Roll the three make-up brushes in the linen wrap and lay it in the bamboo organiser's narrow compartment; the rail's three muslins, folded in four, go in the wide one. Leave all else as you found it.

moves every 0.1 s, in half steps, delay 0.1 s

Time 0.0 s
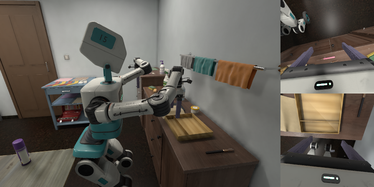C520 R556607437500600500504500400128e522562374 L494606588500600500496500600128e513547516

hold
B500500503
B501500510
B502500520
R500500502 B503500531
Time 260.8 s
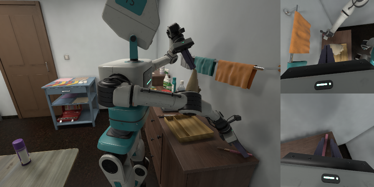C520 R644645386563575480470500405026e549556362 L580535438540582458409530471002e566527524

hold
hold
hold
hold
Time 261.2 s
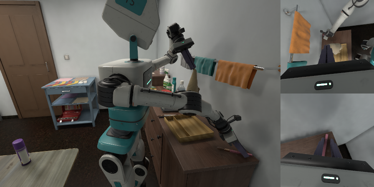C520 R644645386563575480470500405026e549556362 L580535438540582458409530471002e566527524

R494482501500500500503
R488464501500500500505e503478470
R486458498508502501500e501480452
R484462498516506504506e498482447
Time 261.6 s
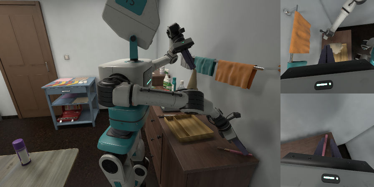C520 R642639386563575481469502405031e549552356 L579535438540582458409530471002e566527524

R482468498522508504500e496480447
R482474496526508505500
R482476496528508505500
R485476494530508505503
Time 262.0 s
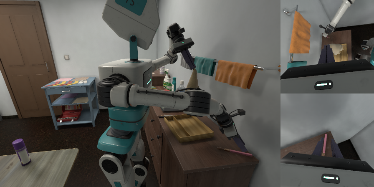C520 R638632385559580492463519409032e548547344 L580535438540582458409529471002e566527524

R483480494530508505500
R481480494528508505500
R481480494528508505500
R479482492528508505500
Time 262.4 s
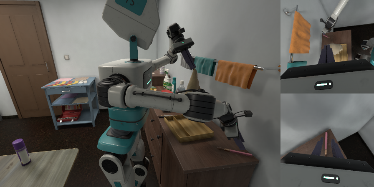C520 R634628384556582506456536418035e544545332 L580535438540582458409529471002e566527524

R477484489528508505500
R477484487528508505503
R477488489530508505500
R475490489530508505505
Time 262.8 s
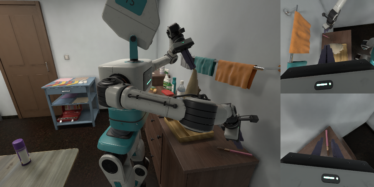C520 R629624381554581521450551431035e538546320 L580535438540582458409529471002e566527524

R474494485528508505500
R475494485526508503500
R481498490522506502500
R487500492514504504500
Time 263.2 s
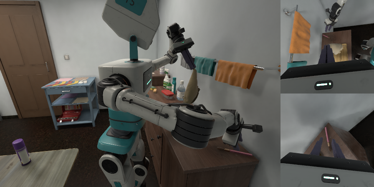C520 R623623379554577533444562445040e531549311 L579535438540582458409529471002e566527524

R492502495506502503500
R498500500502500500500
hold
hold
hold
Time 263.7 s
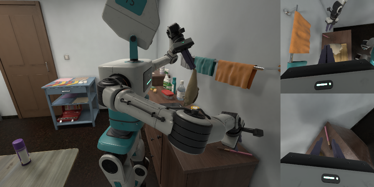C520 R622623378554577535443563447040e530549310 L580535438540582458409530471002e566527524

hold
hold
hold
hold
hold
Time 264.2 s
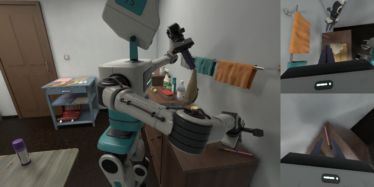C520 R622623378554577535443563447040e530549310 L580535438540582458409530471002e566527524

hold
hold
hold
hold
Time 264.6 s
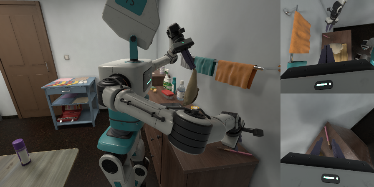C520 R622623378554577535443563447040e530549310 L580535438540582458409530471002e566527524

hold
hold
hold
hold
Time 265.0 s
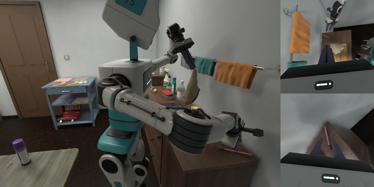C520 R622623378554577535443563447040e530549310 L580535438540582458409530471002e566527524

hold
hold
hold
hold
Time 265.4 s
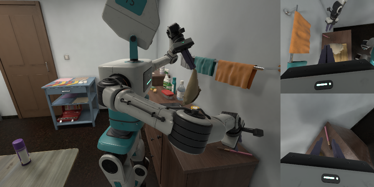C520 R622623378554577535443563447040e530549310 L580535438540582458409530471002e566527524

hold
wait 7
R498498500
R491496495506502505500 L500502496498494504500
R481494490511502507500 L499504490493486507500
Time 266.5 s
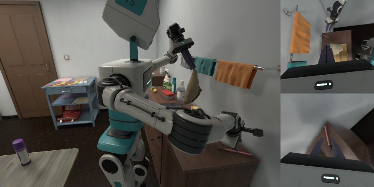C520 R621623378553577536442563449040e529549309 L580536438539582458409528469002e566527524

R473490489517504510500 L500506484493482509500
R467488488519504510500 L500508482493480511500
R465488488519504512500 L502508482490478513500
R465488488521504512500 L502508482489478513500
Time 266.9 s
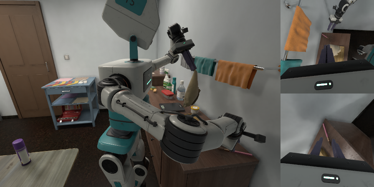C520 R615620375548576544436565459040e523550303 L580537434539583459413518454002e568526521

R465488490521504512500 L500508484490478513500
R465486490519504512500 L500510484490478513500
R465486492519504514500 L500508482490478513500
R466486494521506514500 L500508482490478515500e503492492
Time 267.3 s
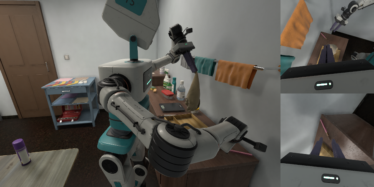C520 R607617373543573554428563471040e515552298 L580539430537583459421505439002e569525518

R466484494521504512500 L502508484490478513500
R466486494519504512500 L502508484490478513500
R466484494519504512500 L500510482490478513500
R466484496521504512500 L500510484490478513500
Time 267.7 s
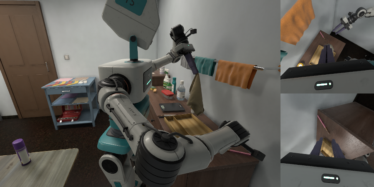C520 R599613371538568563421560484040e508554294 L580541426535584459433492426002e570524516

R466484498521504514500 L500510484492478513500
R466484500519502514500 L500510484492478513500
R466482500519500514500 L500508484493476511500
R466482502519502514500 L500508484493476511500
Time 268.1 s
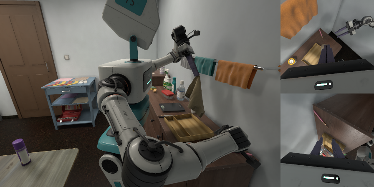C520 R592610371533561572415553494040e502556291 L580543423534585460448482416002e572523513

R465482504519502514500 L500510484493478511500
R467480506518502516500e479498492 L500510484492478513500
R467480508518502516500e479496492 L500510484492476513500
R467480508519502514500e481502494 L502510484492476513500
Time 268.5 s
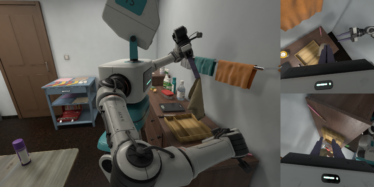C520 R584605372528554579410543503040e497556289 L580546419532587462466473410002e573523509

R465480510521502514500e479504494 L500510484493476511500
R467480510519502514500 L500510486493478511500
R475486509513500510500 L499506490495484509500
R485490506509500507500 L501504494497490506500
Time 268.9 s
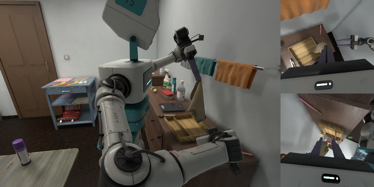C520 R577601374524546585406533509040e493556288 L580548416531587462484466407002e574523507

R494494503 L500502496498494502500
hold
hold
R500500500
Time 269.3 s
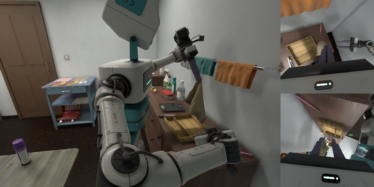C520 R576600375524544586405531510040e492556288 L580548416531587462487465407002e574522506

hold
hold
hold
hold
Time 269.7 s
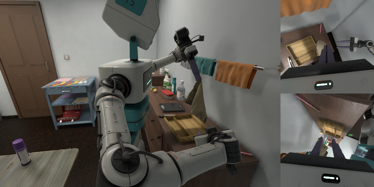C520 R576600375524544586405531510040e492556288 L580548416531587462486465407002e574522506

hold
hold
hold
hold
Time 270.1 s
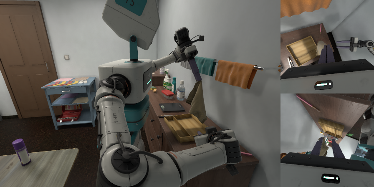C520 R576600375524545586405531510040e492556288 L580548416531587462486465407002e574522506

hold
hold
hold
hold
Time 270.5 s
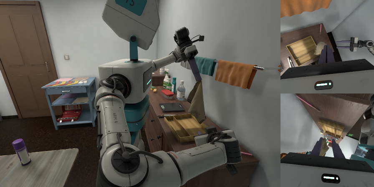C520 R576600375524545586405531510040e492556288 L580548416531587462486465407002e574522506

hold
hold
hold
hold
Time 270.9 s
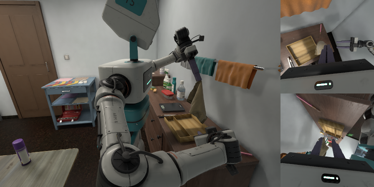C520 R576600375524545586405531510040e492556288 L580548416531587462486465407002e574522506

hold
hold
hold
hold
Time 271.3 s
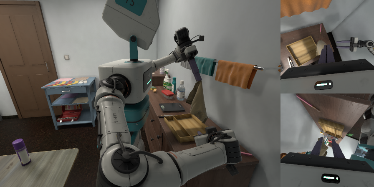C520 R576600375524545586405531510040e492556288 L580548416531587462486465407002e574522506

hold
hold
hold
hold
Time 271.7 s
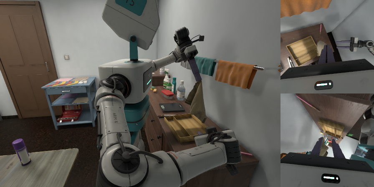C520 R576600375524545586405531510040e492556288 L580548416531587462486465407002e574522506

hold
hold
hold
hold
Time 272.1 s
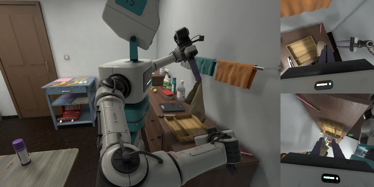C520 R576600375524545586405531510040e492556288 L580548416531587462486465407002e574522506

hold
hold
hold
hold
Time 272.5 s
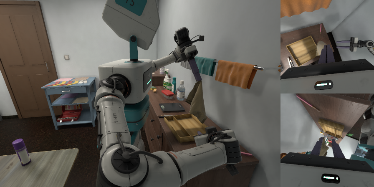C520 R576600375524545586405531510040e492556288 L580548416531587462486465407002e574522506

hold
hold
hold
hold
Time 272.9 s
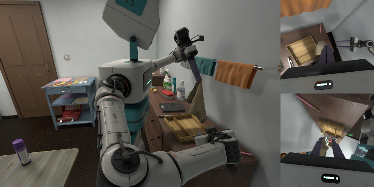C520 R576600375524545586405531510040e492556288 L580548416531587462486465407002e574522506

hold
hold
hold
hold
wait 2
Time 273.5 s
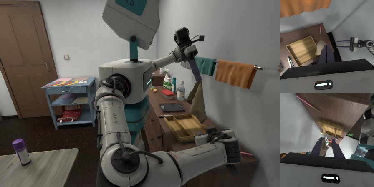C520 R576600375524545586405531510040e492556288 L580548416531587462486465407002e574522506

hold
hold
hold
hold
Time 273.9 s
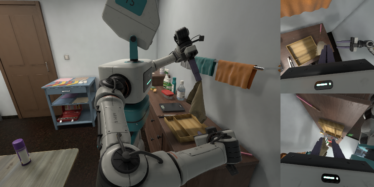C520 R576600375524545586405531510040e492556288 L580548416531587462486465407002e574522506

hold
hold
hold
hold
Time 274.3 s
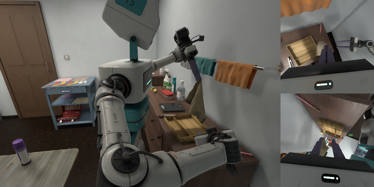C520 R576600375524545586405531510040e492556288 L580548416531587462486465407002e574522506

hold
hold
hold
hold
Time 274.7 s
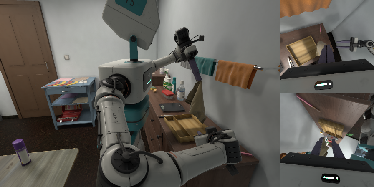C520 R576600375524545586405531510040e492556288 L580548416531587462486465407002e574522506

hold
hold
hold
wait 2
R498502500495498493500 L510506499
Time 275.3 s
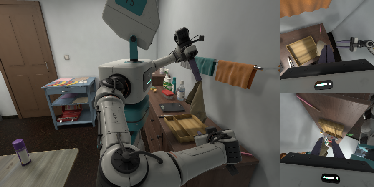C520 R576600375524545586405531510040e492556288 L580548416531587462486465407002e574522506

R496502500490498485500 L518512498
R498502502484496480500 L525516497500498498500
R498502502483496476500 L529518495500498496500
R498502504481496474500 L531518493500498496500
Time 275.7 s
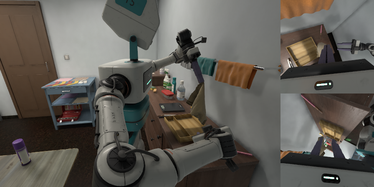C520 R576601375528550582411545503040e490555287 L585551415532587463487466407002e575525506

R496504504481496476500 L531518493500498496500
R496502504481496476500 L529520491
R497502506481494476500 L527522489500498496500
R499502506481494476500 L526522487
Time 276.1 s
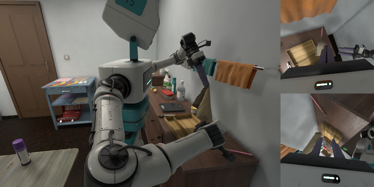C520 R575602376536556575422561492040e488553286 L592556413535586464487466407002e576528505

R499502506481496476500 L524522487500498496500
R497500508479494475500 L524522485
R497498510478490477500 L522522482500498496500
R501498508478490481500 L520522482
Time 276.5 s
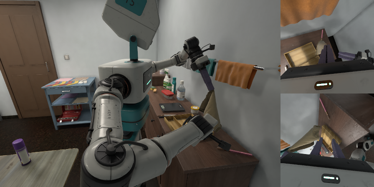C520 R575602378543560568435573477040e487551286 L597561409537586465487467406002e578530503

R501500510476490481500 L520522480498498496500
R501500512476488481500e518484502 L518522480
R500500514476488481500 L517522478500500498500
R500500516476490481500 L517520476500500498500
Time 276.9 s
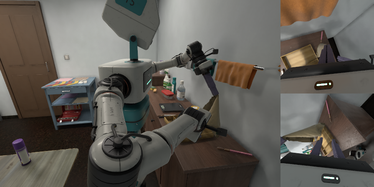C520 R575601381547565560449575458040e491548287 L601566405539585465487467406002e579532499

R500500514476490481500 L515522475500498496500
R502498516478488481500 L513522475
R502498518478490481500 L513520475500498498500
R502498518476490481500 L508514481
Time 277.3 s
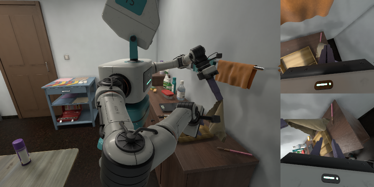C520 R575601384552568552464572441040e497548288 L604570399541585466488468406002e581534494

R504498519476490481500 L505508489498500498500
R504498521476488481500 L503504494
R504498523476488481500
R504498523476490481500
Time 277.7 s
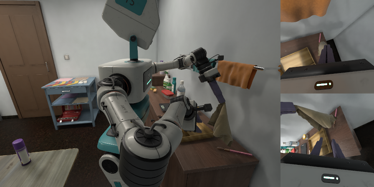C520 R576601389558569544480564426040e505548292 L605572397542584465488468406002e581535493

R504498523478490481500
R503498525476488483500
R507498525474488485500e553490530
R511498529474488485500e557488534
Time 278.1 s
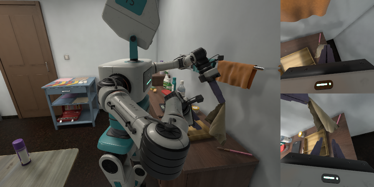C520 R577600394563569536495550414040e515548297 L605572397542584465488468406002e581535493

R512500534475486487500e557488545
R514500536475486487500e559482551
R514500536475488487500e557482553
R511498527479490492500e542488541
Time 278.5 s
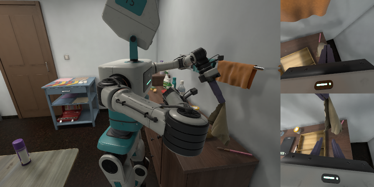C520 R580600402567568529508532406040e528545308 L605572397542584465488468406002e581535493

R508498517487494494500e525492527
R503500508
hold
R500500500500500500500
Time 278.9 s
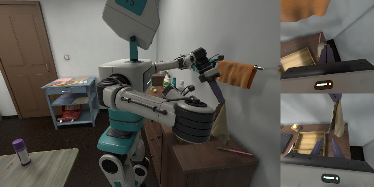C520 R581600404568568527512526404040e532544312 L605572397542584465487468406002e581535493

hold
hold
hold
hold
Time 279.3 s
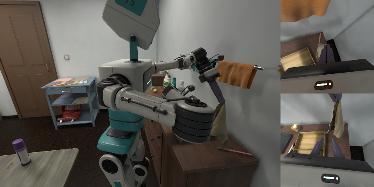C520 R581600404568568527512526404040e532544312 L605572397542584465488468406002e581535493

hold
hold
hold
hold
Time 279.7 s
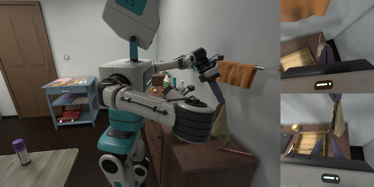C520 R581600404568568527512526404040e532544312 L605572397542584465488468406002e581535493

hold
hold
hold
hold
